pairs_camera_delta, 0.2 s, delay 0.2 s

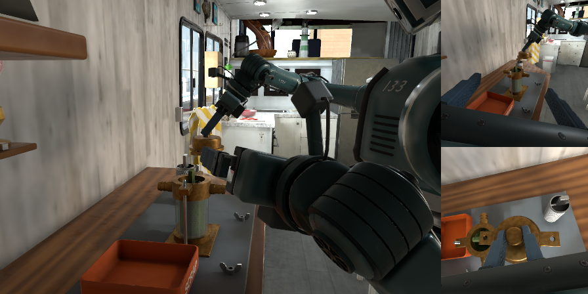R -37 -45 898, -61 76 22, 10 -21 97, 27. L 40 24 425, -29 -12 95, 93 21 31, 110. Base. Camera 1316, 0 -98 -20

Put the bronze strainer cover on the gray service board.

R: position x=+26 y=+13 z=+82 rotation rx=-0.1 ry=+7.3 rz=+1.6 grip=-27 | L: position x=+0 y=+0 z=+0 | base forward=+0 left=+0 turn_left=+0.0
